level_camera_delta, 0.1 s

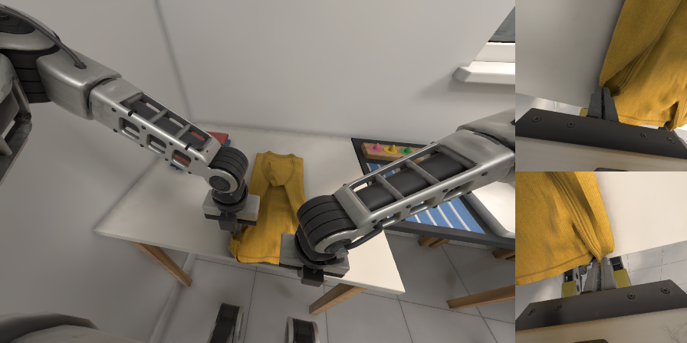R 102 422 115, 5 100 -1, 98 -5 -18, 3. L -56 408 208, -2 100 1, 99 2 -15, 3. Base. Camera 437, 0 70 71, 100 0 0

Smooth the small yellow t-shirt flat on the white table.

R500500500500500500498 L499490497500496500497
